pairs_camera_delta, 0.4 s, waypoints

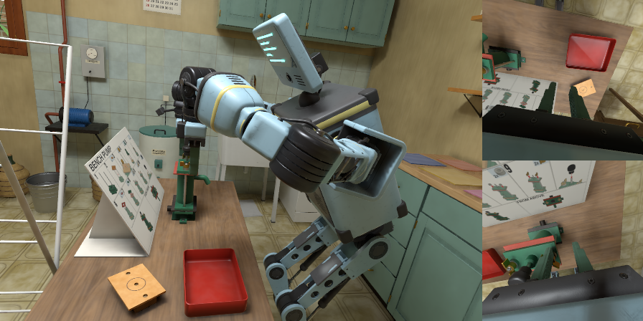R -212 -36 1042, -11 94 32, -14 -33 93, 38. L -118 18 725, -11 94 33, 10 34 -94, 26. Base. Camera 537, 11 -94 -32

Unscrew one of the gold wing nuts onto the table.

R: position x=+21 y=+8 z=-17 rotation rx=-0.1 ry=-1.3 rz=+0.0 grip=+1 | L: position x=+0 y=+1 z=-1 rotation rx=+0.1 ry=-0.2 rz=+0.0 | base forward=+0 left=+0 turn_left=+0.0
